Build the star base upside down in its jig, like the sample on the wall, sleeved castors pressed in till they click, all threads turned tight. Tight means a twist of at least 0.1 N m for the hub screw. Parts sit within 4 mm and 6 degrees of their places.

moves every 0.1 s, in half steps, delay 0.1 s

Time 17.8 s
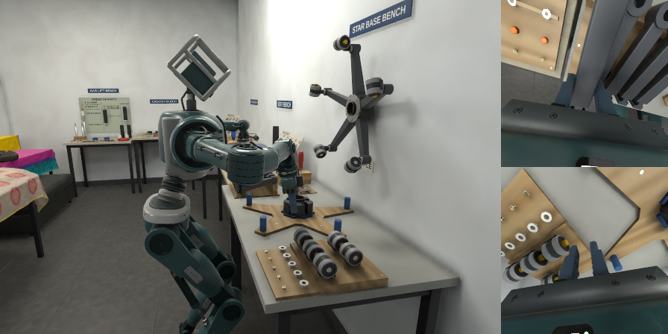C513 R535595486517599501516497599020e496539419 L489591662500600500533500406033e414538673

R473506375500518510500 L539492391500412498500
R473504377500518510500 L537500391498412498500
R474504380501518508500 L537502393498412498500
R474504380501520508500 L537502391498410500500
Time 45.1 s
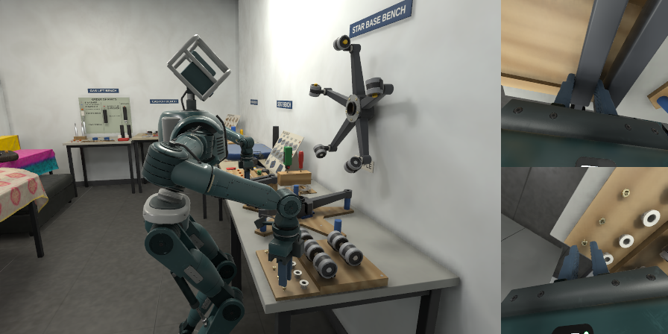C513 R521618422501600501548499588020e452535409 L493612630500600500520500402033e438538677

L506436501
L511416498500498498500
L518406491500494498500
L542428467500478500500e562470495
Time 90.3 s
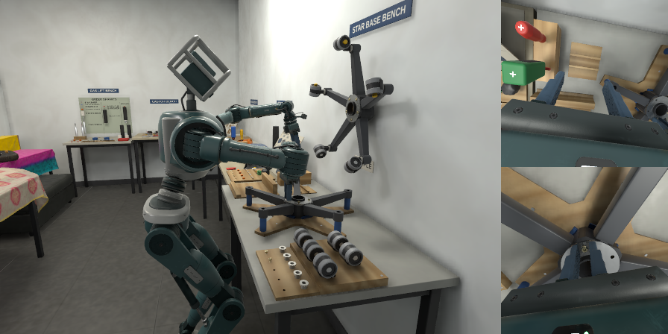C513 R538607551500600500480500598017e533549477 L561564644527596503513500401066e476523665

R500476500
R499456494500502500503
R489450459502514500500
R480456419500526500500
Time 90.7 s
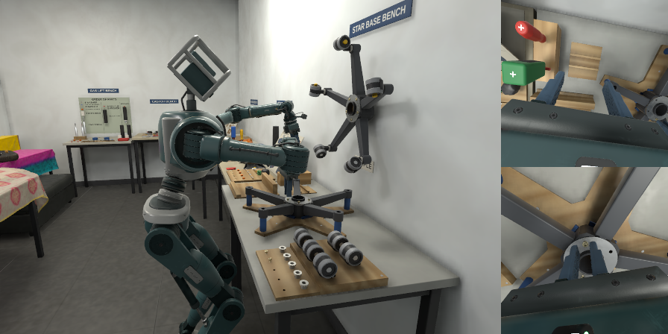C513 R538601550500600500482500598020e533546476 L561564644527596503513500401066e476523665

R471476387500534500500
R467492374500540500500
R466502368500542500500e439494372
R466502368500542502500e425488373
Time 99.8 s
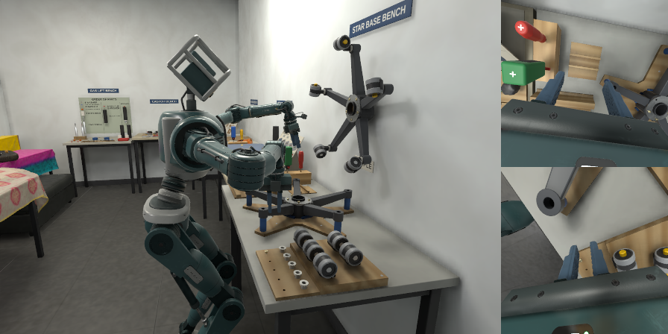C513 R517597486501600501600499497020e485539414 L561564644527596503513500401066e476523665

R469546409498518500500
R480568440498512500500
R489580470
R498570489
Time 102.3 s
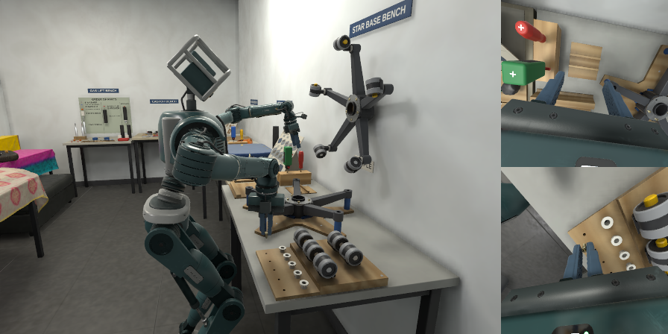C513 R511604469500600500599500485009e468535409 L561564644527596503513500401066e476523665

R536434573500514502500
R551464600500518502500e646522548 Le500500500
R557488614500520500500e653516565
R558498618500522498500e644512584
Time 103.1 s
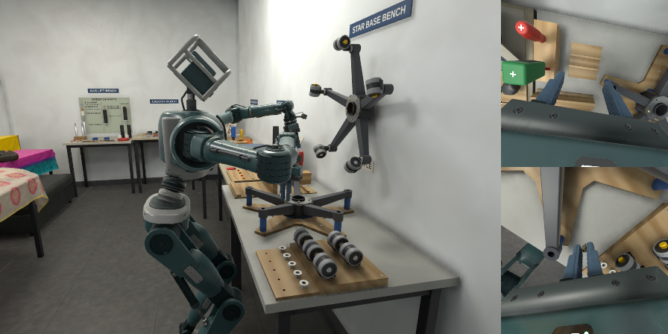C513 R532592510499600499592500460009e514542434 L561564644527596503513500401066e476523665

R558502618502522498500
R560502618502520498500
R560502618500520498500
R560500618500522500500
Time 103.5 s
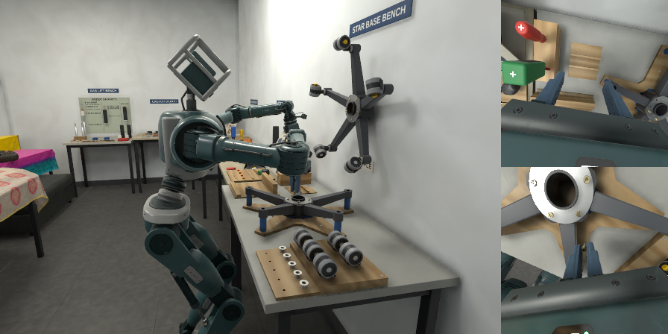C513 R544592535500600500584500446009e529543459 L561564644527596503513500401066e476523665

R557504614502522500500
R553518601502518498500
R544534583502514498500
R528544550502510498500
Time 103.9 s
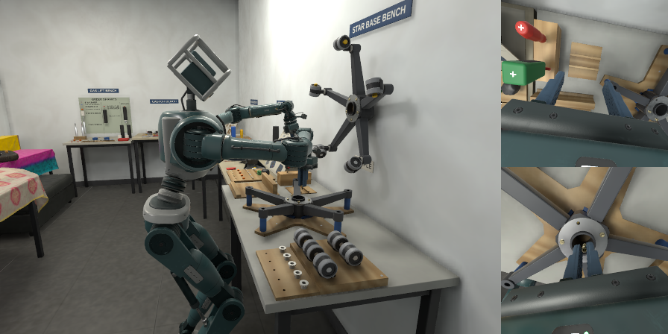C513 R555594558500600500576500435009e534543484 L561564644527596503513500401066e476523665

R513546519
R504532501
R502514498
hold
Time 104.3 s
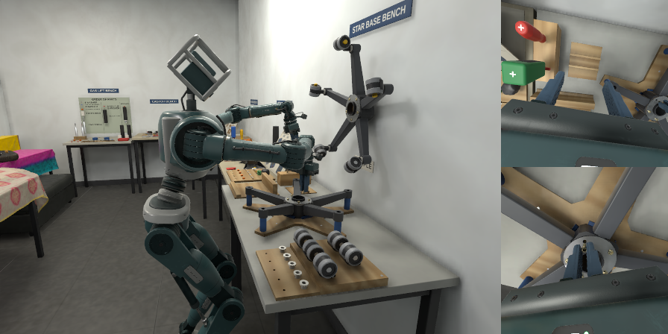C513 R558602562500600500573500432009e533547491 L561564644527596503513500401066e476523665

hold
R500506500
R500512500
R500512500
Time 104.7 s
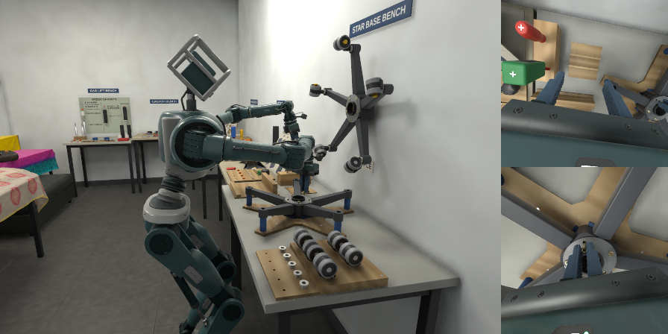C513 R558603563500600501574500432009e533547491 L561564644527596503513500401066e476523665

R500508500
R500508500
R500510500
R500512500
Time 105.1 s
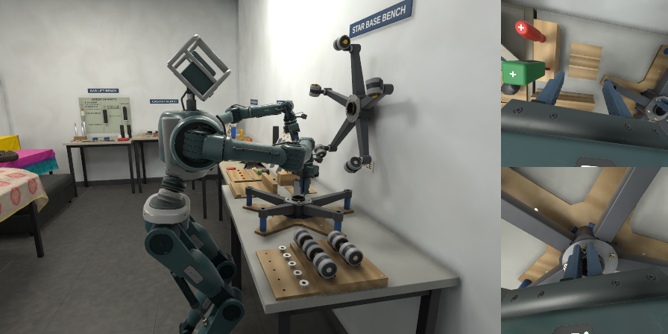C513 R558605563500600501574500432009e533548491 L561564644527596503513500401066e476523665

R500510500
R500506500
hold
hold
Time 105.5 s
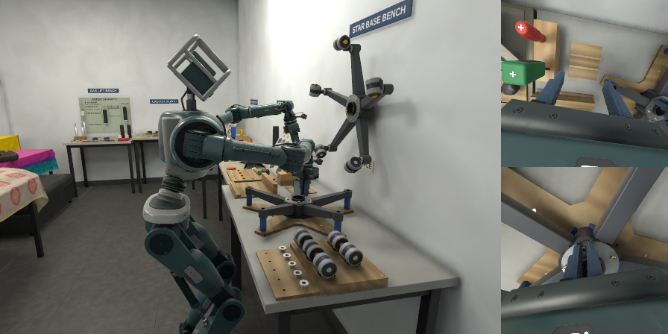C513 R558606563500600501574500432009e533549491 L561564644527596503513500401066e476523665

hold
R500504500
R500506500500500500510
R500506500500500500508
hold
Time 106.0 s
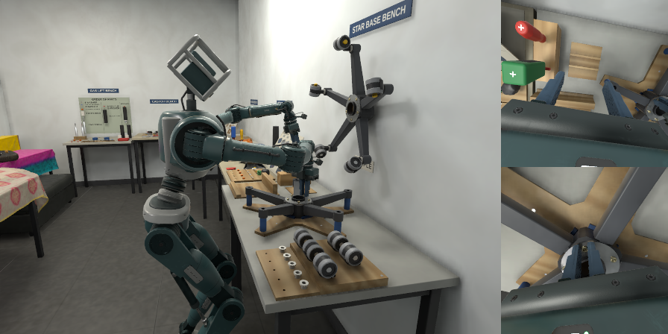C513 R558607563500600501574500432017e533549492 L561564644527596503513500401066e476523665

hold
R500496498
R500476498
R499456494500500500519
R490448462501506496500
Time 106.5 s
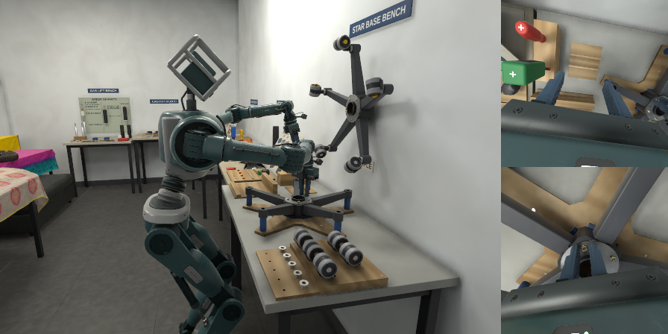C513 R558606562500600501574500432017e533549491 L561564644527596503513500401066e476523665

R483454422503512492500
R476470392506516489500
R471490377506520489500
R470500371506520489500e460496357
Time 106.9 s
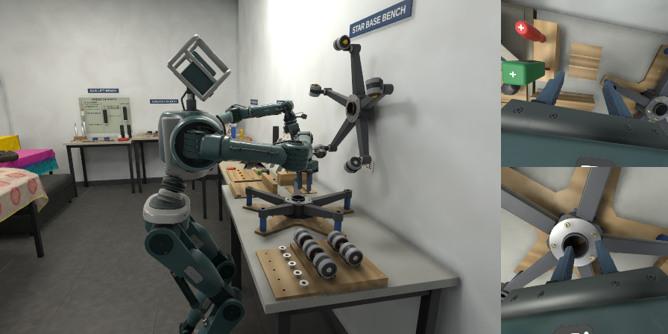C513 R555596548506600503569498427036e533545474 L561564644527596503513500401066e476523665

R471500367506520489500e445496360
R468500369506520491500e431492364
R468500369506522489500
R469500367506522489500
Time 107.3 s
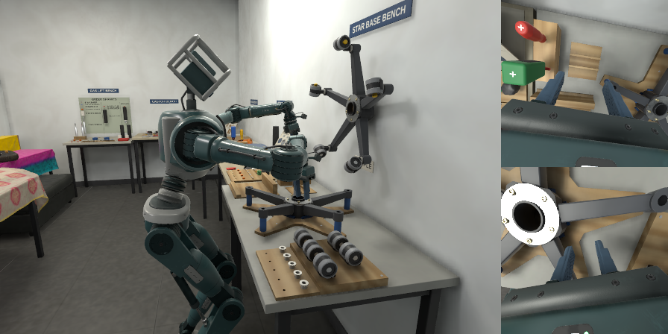C513 R548596521515599506557497418036e522544445 L561564644527596503513500401066e476523665

R470498369506520489500
R470498369506520489500
R470498369506520489500
R468500369506520489500
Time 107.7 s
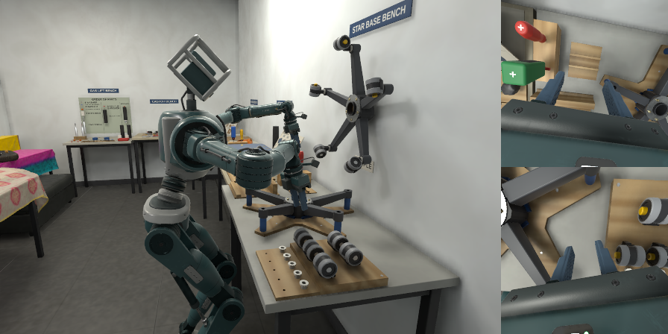C513 R541595490526596509542497409036e489540416 L561564644527596503513500401066e476523665

R471498367506520489500
R469498367504520489500
R470502369504520489500e348468489
R471516377506518489500e367476505
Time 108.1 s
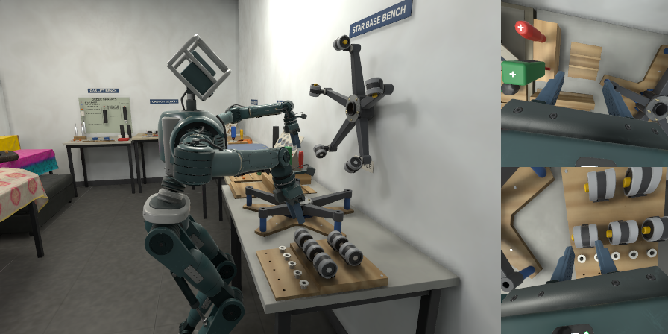C513 R535595466534594509530498405036e463534409 L561564644527596503513500401066e476523665

R475536390506516491500
R483564424503512494500
R491584460
R497578485500502498500
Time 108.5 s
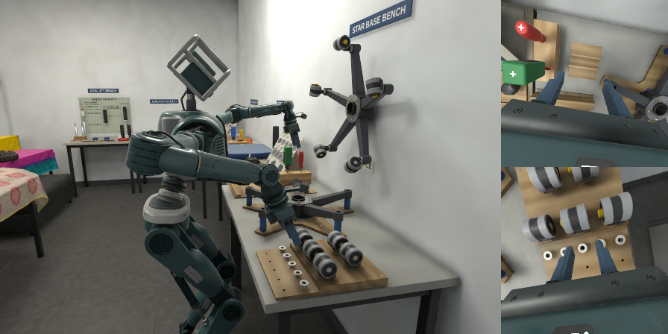C513 R530602444541591508518500402036e443529410 L561564644527596503513500401066e476523665

R499556496
R500530502
R500510502
hold
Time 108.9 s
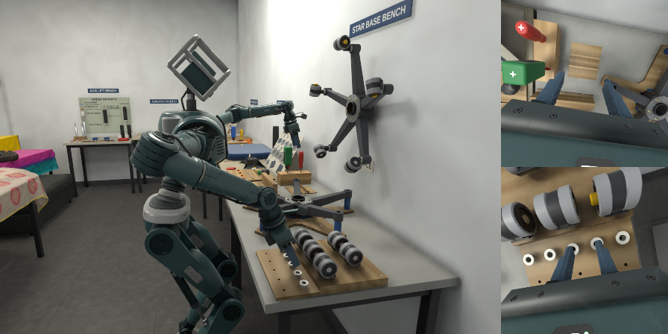C513 R530615442542590508517501402036e447530410 L561564644527596503513500401066e476523665

hold
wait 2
B499504501
B498511502
B498519503
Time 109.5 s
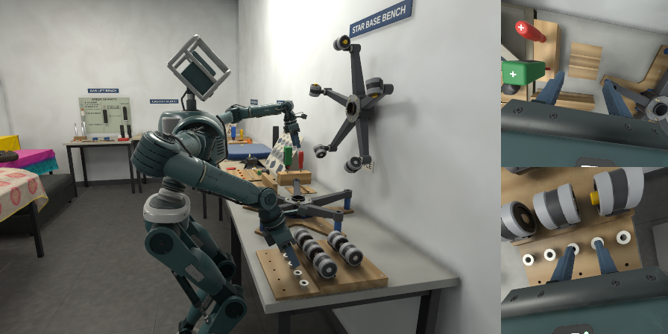C513 R530615442542590508517501402036e447530410 L560564644527596503513500401066e475523665

B498526504
B497530504
B496532505
B496532505
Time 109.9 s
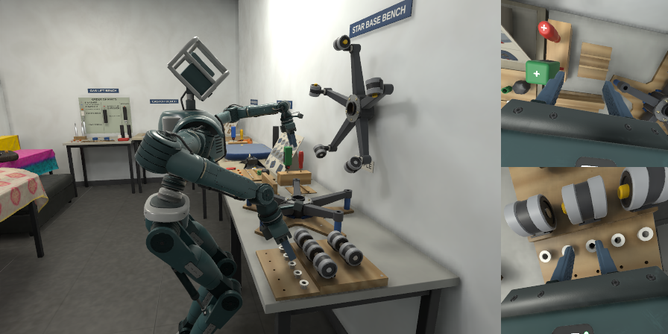C513 R528615453542590508519501402036e445530420 L557565655527596504514500401066e471523675

B497531505
B498527504
B498521503
B498514502
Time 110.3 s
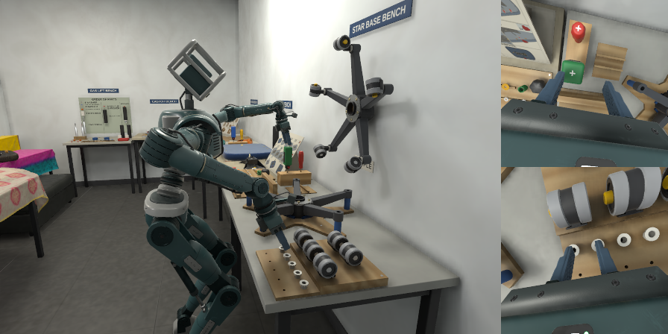C513 R526615467542590509520500402036e443530432 L551565670527596504515500401066e466523689

hold
hold
hold
hold
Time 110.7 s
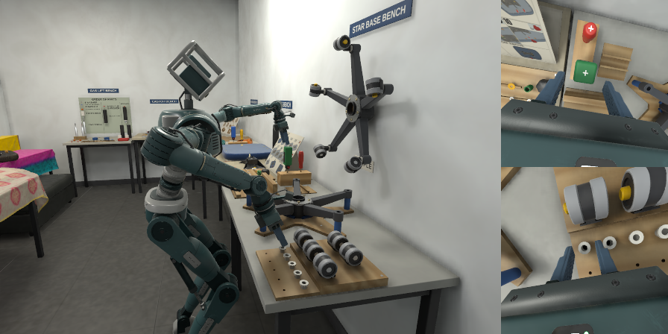C513 R525615471542590509520500402036e443530436 L550564674527596504516500401066e464523692

hold
hold
hold
L506516501502496498500
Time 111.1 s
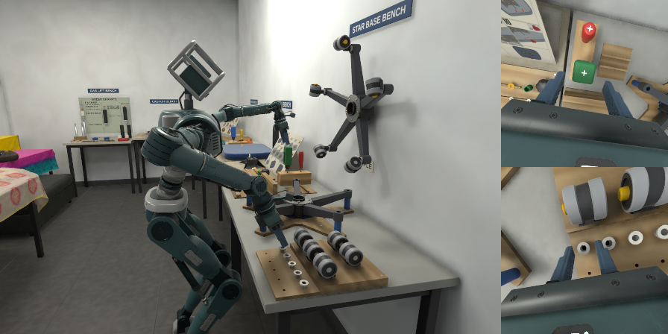C513 R525615471542590509520501402036e443530436 L550564673527596504516500401066e464523692

L509534504502492498500
L511556504500492498500
L509570504500496500500
L507578504
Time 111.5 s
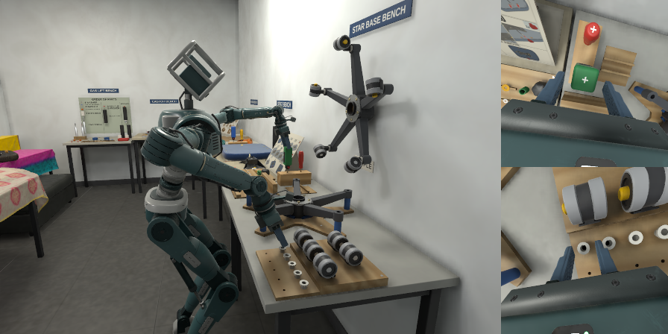C513 R525615471542590509520501402036e443530436 L552573674528596506520501402066e465526692

L510574502
L506560501
L502544500500500498460
L500522500500500498460
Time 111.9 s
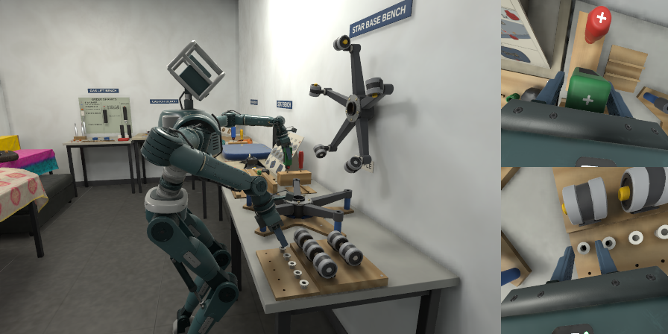C513 R525615471542590509520501402036e443530436 L553587674527596506520501402066e466532692

L500508500500500500460
L500500500500500500460
L500500500500500500460
L500500500500500500490
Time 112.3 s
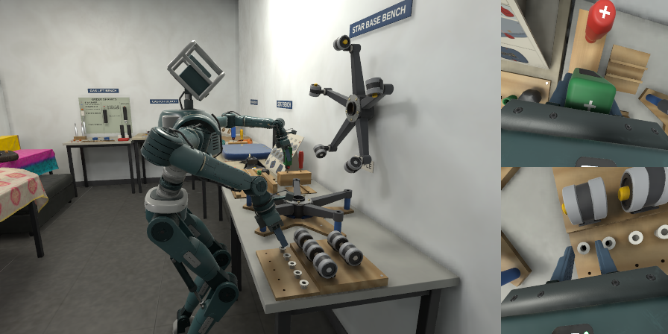C513 R525615471542590509520501402036e443530436 L553589674528596506520501402042e466533692

L500496500500500500490
L500478500500500500490
L500456500
L500434500
L498424498
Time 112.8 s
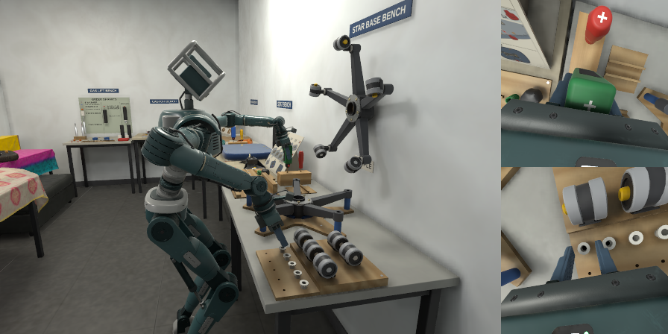C513 R525615471542590509520500402036e443530436 L553585675528596506520501402042e466531692

L500416498
L499416496e504462493
L498416479
L497418456
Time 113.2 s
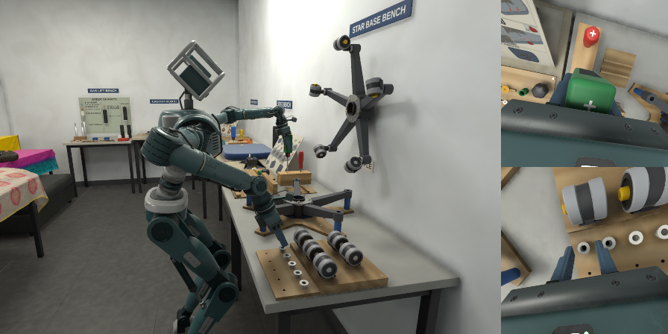C513 R525615471542590509520500402036e443530436 L553569674528596506520501402042e466525691

L492446419
L487478387
L486498370
L486498369
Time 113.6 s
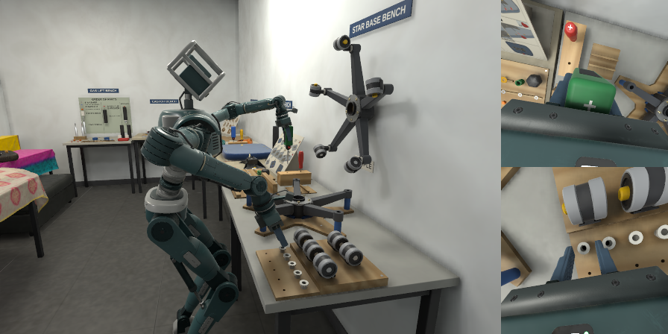C513 R525615471542590509520500402036e443530436 L551558659528596507520501402042e470519687

L486498370498500502500e543480458
L488498369e547478448
L494500370e551480439
L498500369e555484430
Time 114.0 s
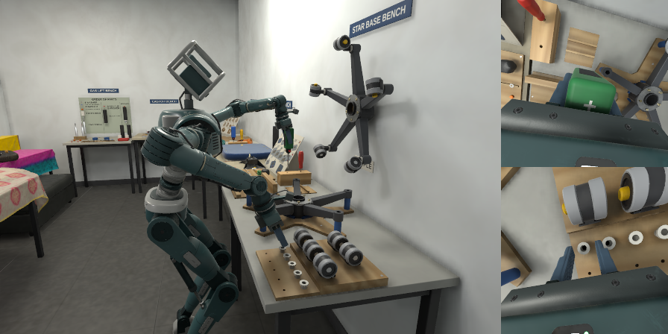C513 R525615471542590509520500402036e443530436 L548558631527596507520501402042e480516678

L504500370498502500500e555486421
L510500371e553488411
L514500370e549490402
L518500371
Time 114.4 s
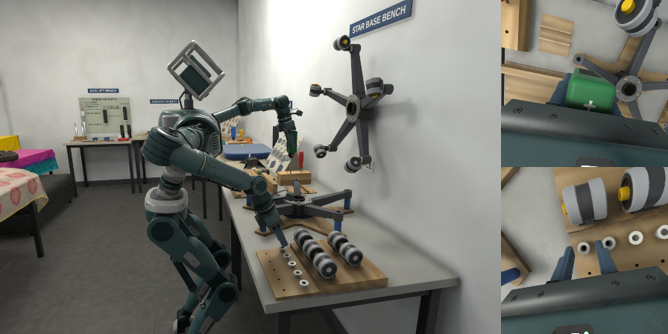C513 R525615471542590509520500402036e443530436 L549558604527596506520501402042e491513661

L524500374
L528502375
L530502375498500500500
L529504379
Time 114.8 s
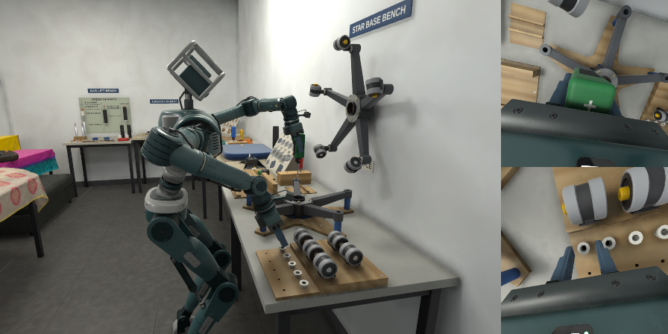C513 R525615471542590509520500402036e443530436 L554559577527596506520501402042e500512636

L526512391
L523522409
L516534444
L508538479
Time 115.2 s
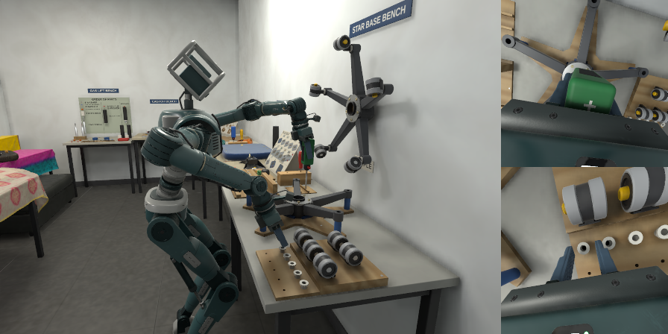C513 R525615471542590509520500402036e443530436 L560562553527596506520500402042e500516610

L506524499
L502508502
hold
hold
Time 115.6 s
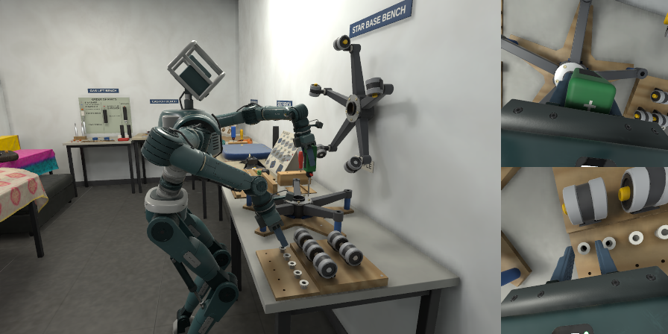C513 R525615471542590509520501402036e443530436 L561567550527596505520500402042e501520607

hold
hold
L506506501
L508514500
L506518499
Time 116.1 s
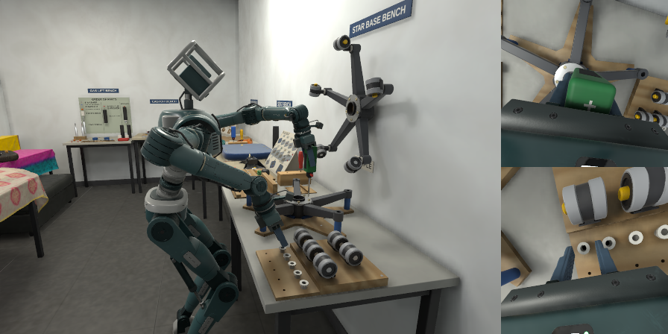C513 R525615471542590509520501402036e443530436 L562568550527596505520500402042e501520607

L502516500
L500514500
L500514500
L500516500
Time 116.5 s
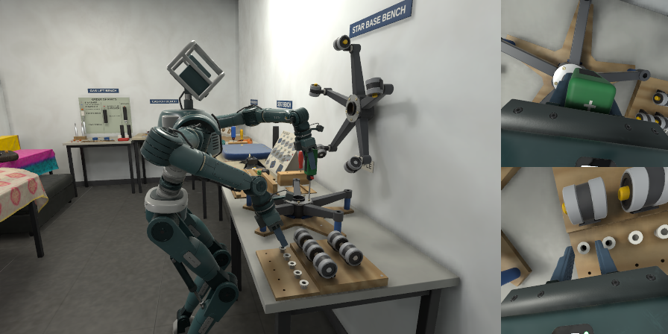C513 R525615471542590509520500402036e443530436 L562571550527596505520500402042e501522606

L502518500
hold
hold
hold
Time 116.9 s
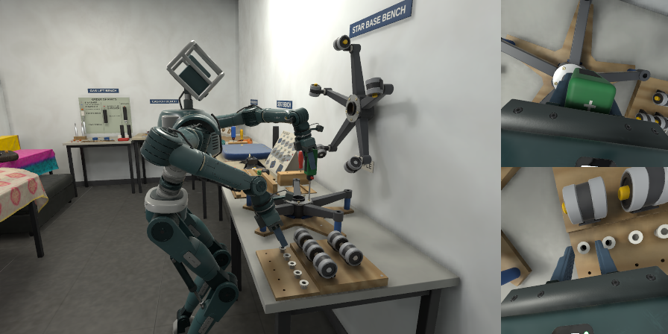C513 R524615471542590509520500402036e443530436 L562571550528596505520499402042e501522606

hold
hold
L502518500
hold
